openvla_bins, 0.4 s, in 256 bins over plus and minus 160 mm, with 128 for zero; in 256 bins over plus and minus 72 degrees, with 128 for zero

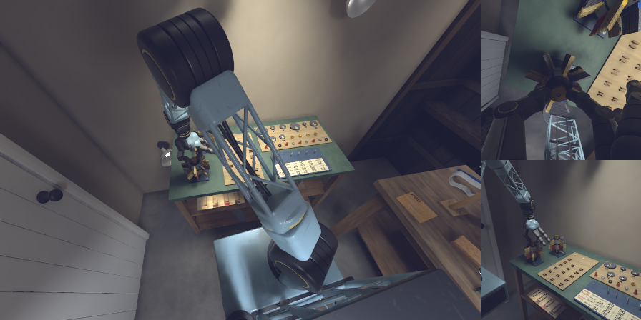R -250 -12 934, 4 60 80, 87 -41 27, 24, tips 0 -29 175, 30 119 162, 0 18 177, -30 115 165. Camera 904, 0 -62 -79

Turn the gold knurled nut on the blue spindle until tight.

128 129 127 128 176 189 15 128 129 128 128 120 133 128 127 128 128 124 131
